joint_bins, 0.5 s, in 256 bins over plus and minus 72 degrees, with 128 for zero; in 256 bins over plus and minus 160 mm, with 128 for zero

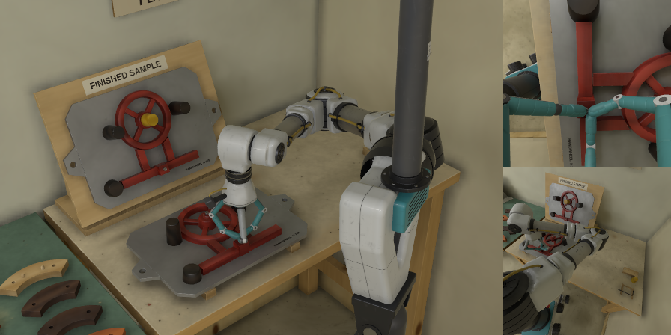R joints 75 38 -76 139 82 -102 151, 390 -57 47, 0 1 -100, 62 -79 0, 3, tips 0 -8 166, 6 5 166, -2 7 166. Torso joints 334. Base. Camera -320 1039 1141, 44 -71 -55, -86 -51 -2

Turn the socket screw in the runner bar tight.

128 127 128 128 128 128 125 0 128 118 131 142 137 138 118 142 139 128 128 128 128
